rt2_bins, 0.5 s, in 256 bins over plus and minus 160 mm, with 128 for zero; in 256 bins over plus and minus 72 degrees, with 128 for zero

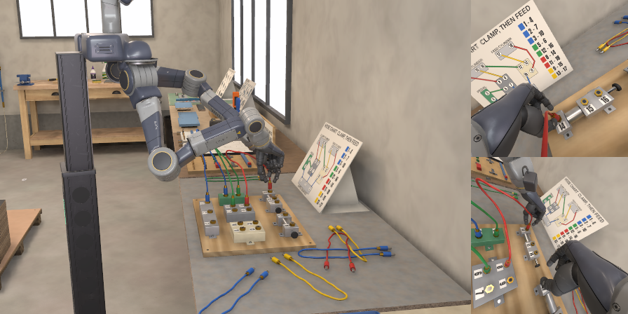R 474 -340 1033, -3 6 -100, 87 49 0, 13, tips 15 27 125, 15 67 125, 6 43 74, -10 41 66, -21 39 59. L 577 -147 952, -6 -13 -99, -96 27 2, 8, tips 13 -31 124, 17 -63 126, 6 -45 65, -10 -43 56, -22 -42 51. Base. Camera -211 -1888 1524, 34 91 -25, 94 -35 -1

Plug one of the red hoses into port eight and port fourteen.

0 128 128 128 128 128 128 219 128 128 128 128 128 128 128 128 128 128 128 128 128 128 128 129 128 129 133 125 127 254 128 127 128 128 133 128 128 128 131 128 129 132 128 129 131 128 128 128
